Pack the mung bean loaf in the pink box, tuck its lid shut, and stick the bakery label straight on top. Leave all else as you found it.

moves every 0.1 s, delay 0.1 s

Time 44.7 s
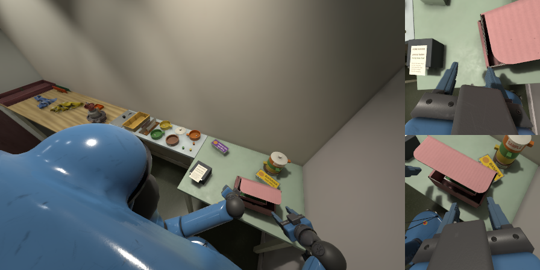C546 R591673296496574567592476532060e542654198 L539690327510583555569534436060e456655271

R485488512489476490500 L499495524490514511500
R484492523492477490500 L504495531490515508500
R483496532495478490500 L508496538491516505500
R481500541497478490500 L512496543491516501500
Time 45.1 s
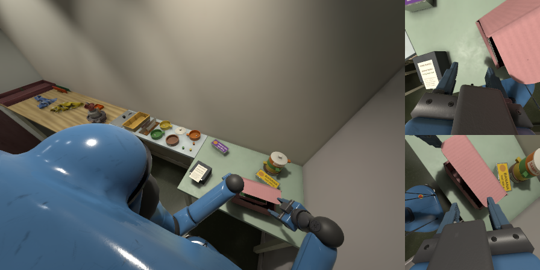C545 R584668303487584553570470565060e552655210 L539688339507592538548531418060e467655275

R480502545498479491500 L515496546492517499500
R481502544499480491500 L517497546492517498500
R484502538500483492500 L520499541492517497500
R489501526500488495500 L524501534493518495500
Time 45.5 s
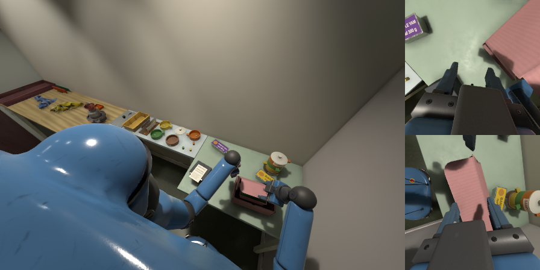C546 R575669322484588545541464584060e558653226 L546687358517596522525518405060e481653288

R494500514500493497500 L528505524494518494500
R497500505 L533510513494518494500
R499500500501500500500 L538515503494518493500
L543520495495518491500
